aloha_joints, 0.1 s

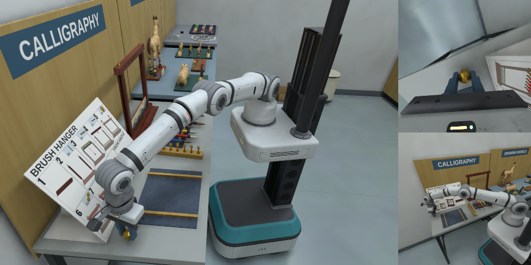R joints -41 72 36 0 72 -18, 630 496 36, -1 0 -100, 85 -52 -1, 29. Torso joints 442. Base. Camera 508 957 687, -14 -82 -56, -99 16 2
[-0.715, 1.259, 0.629, 0.005, 1.257, -0.310, 0.26, 0.442, 0.000, 0.000, 0.000]

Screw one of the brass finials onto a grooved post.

[-0.690, 1.193, 0.657, 0.010, 1.310, -0.405, 0.00, 0.442, 0.000, 0.000, 0.000]
